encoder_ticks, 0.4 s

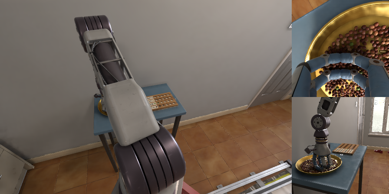R joints 42 61 94 3 24 33, 660 -389 6, 3 0 -100, 22 -98 0, 0, tips 18 -5 129, 18 5 129, -18 5 129, -18 -5 129. Torso joints 528. Head -69 42. Camera 173 112 707, 27 -70 -66, -93 -36 0
2521,2741,3113,2087,2324,2421,0,18,-5,129,18,5,129,-18,5,129,-18,-5,129,528,1267,2522

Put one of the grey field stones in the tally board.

2528,2741,3115,2087,2322,2414,0,18,-8,129,18,6,128,-18,6,128,-18,-6,128,528,1268,2522
